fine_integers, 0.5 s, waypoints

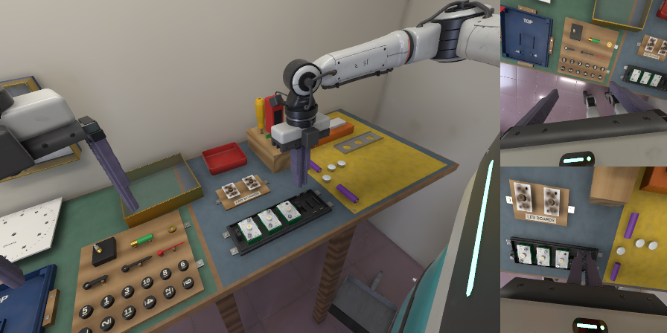R 403 -268 66, -6 3 -100, -37 -93 0, 8. L 478 156 243, 0 0 -100, 0 -100 0, 128. Base. Camera 179 126 474, 56 -55 -62, -74 -66 -9
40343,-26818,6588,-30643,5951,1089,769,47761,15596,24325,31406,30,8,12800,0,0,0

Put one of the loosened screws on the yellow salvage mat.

39316,-40020,5551,-30041,5858,4181,31,47793,15615,24329,31413,29,6,12800,1,-1,0
